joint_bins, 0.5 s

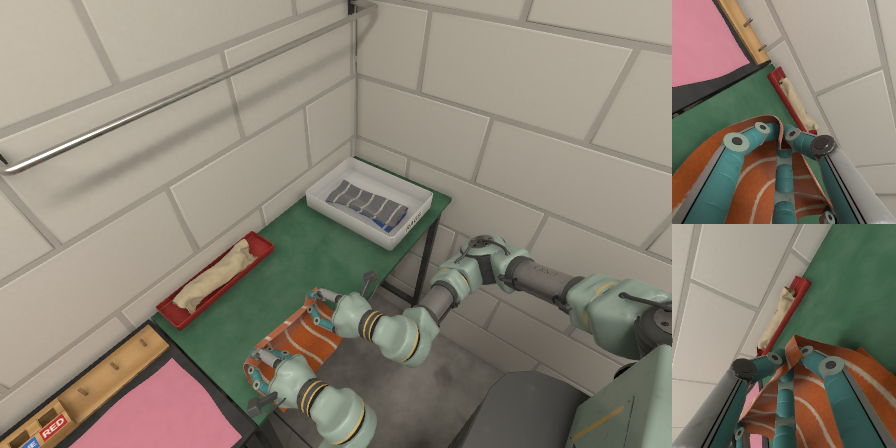R joints 57 29 -84 119 20 -107 -61, 592 -91 930, 96 1 -29, -29 0 -96, 1, tips 0 -3 148, 8 7 148, -8 8 148. L joints 32 18 -51 117 6 -95 -97, 595 81 928, 96 1 -29, 29 0 96, 0, tips 0 3 148, 8 -7 148, -9 -5 148. Torso joints 348. Base. Camera 260 215 1625, 45 -53 -72, -78 -62 -3

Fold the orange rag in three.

127 128 125 121 124 135 129 29 128 128 128 128 128 128 128 128 128 126 129 126 121 124 135 131 31 128 128 128 128 128 128 128 128 128 128 128 128 128
